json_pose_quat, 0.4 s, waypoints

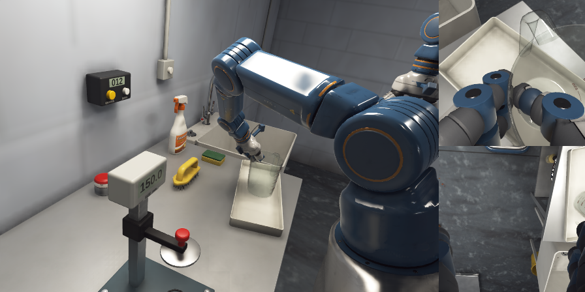R 443 63 428, 0 0 -100, 0 100 0, 115, tips 0 -72 116, 15 70 117, -15 70 117. L 540 443 141, 54 -40 -74, -57 -82 3, 0, tips 0 11 115, 16 -6 119, -15 -7 119. Camera -395 284 592, 86 29 -42, 38 -92 15
{"right": {"position": [0.443, 0.063, 0.428], "rotation": [0.000, 0.000, -1.000, 0.000], "gripper": 0.115, "thumb": [0.000, -0.072, 0.116], "index": [0.015, 0.070, 0.117], "middle": [-0.015, 0.070, 0.117]}, "left": {"position": [0.540, 0.443, 0.141], "rotation": [0.121, 0.891, -0.274, 0.341], "gripper": 0.000, "thumb": [0.000, 0.011, 0.115], "index": [0.016, -0.006, 0.119], "middle": [-0.015, -0.007, 0.119]}}

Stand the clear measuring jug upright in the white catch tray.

{"right": {"position": [0.443, 0.062, 0.428]}, "left": {"position": [0.540, 0.442, 0.131], "rotation": [0.119, 0.893, -0.270, 0.341], "thumb": [0.000, -0.006, 0.102], "index": [0.014, 0.010, 0.108], "middle": [-0.014, 0.006, 0.112]}}
